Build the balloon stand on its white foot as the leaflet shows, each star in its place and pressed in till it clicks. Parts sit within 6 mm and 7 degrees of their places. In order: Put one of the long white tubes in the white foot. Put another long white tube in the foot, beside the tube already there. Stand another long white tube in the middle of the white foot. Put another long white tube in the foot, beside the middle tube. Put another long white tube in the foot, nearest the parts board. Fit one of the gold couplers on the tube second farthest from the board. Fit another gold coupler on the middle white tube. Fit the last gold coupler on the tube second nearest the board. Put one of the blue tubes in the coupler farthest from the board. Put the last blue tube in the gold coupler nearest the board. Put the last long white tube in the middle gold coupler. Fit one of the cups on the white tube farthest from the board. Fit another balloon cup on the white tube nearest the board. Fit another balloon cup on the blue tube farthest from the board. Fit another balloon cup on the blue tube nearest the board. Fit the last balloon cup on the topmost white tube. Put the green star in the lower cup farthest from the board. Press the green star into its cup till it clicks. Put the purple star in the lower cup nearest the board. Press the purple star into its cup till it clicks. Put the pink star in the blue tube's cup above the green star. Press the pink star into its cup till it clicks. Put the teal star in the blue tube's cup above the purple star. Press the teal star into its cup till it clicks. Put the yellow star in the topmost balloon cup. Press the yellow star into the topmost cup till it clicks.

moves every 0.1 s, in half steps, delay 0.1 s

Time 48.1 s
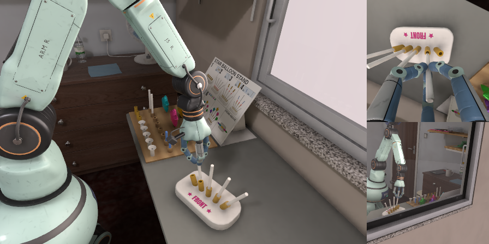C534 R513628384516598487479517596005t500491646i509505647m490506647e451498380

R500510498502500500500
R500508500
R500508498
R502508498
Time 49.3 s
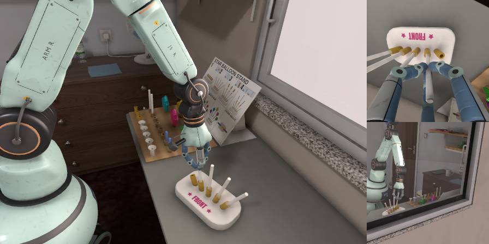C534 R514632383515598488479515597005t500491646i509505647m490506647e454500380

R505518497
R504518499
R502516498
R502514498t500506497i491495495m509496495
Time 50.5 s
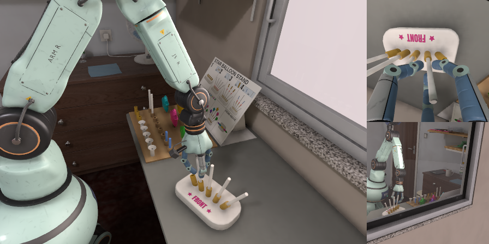C534 R515637382515598488479515597023t500481646i517509647m483510647e458503381

hold
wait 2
R497480504
R493460505
R491444507
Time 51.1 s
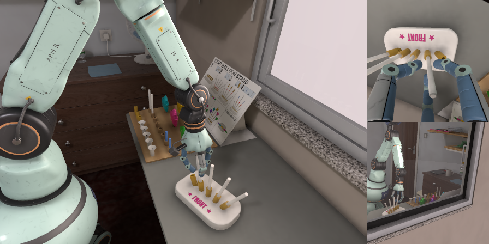C534 R514633383515598488480515597025t500480646i518510647m482510647e455501380

R489436508
R490436511
R490446511
R487464522
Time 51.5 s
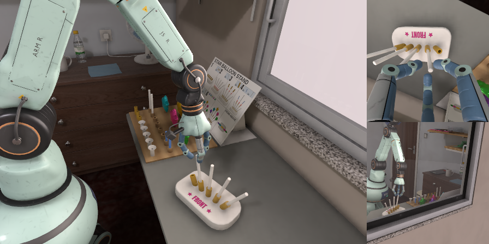C534 R512621385516598488480515597025t500480646i518510647m482510647e447496378

R483482538500502502500
R476498557502504502500
R470508572504506503500
R464514586504508503500
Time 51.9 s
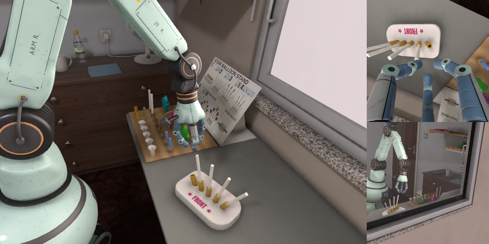C534 R507618394514598488481514597025t500480647i518510647m482510647e442494379

R462514594504508503500
R462516596504508503500
R460516595505508505500
R462512596505510505500
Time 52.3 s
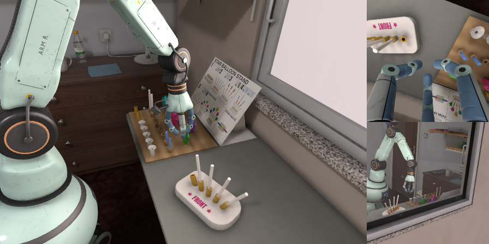C534 R499621414512599489487512598025t500480646i518510647m482510647e442496386

R462510598505510505500
R460508597507510505500
R460506595508512503500
R462502596506512503500
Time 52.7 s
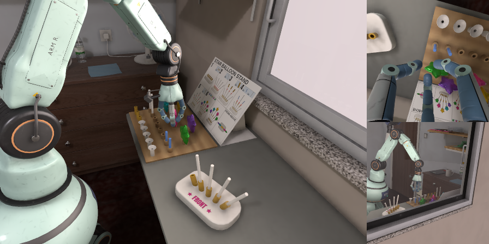C534 R489623438508599492496508600025t500480646i518510647m482510647e442500396

R462500598505510505500
R462498598507510505500
R462496598507510505500
R462492596505510505500
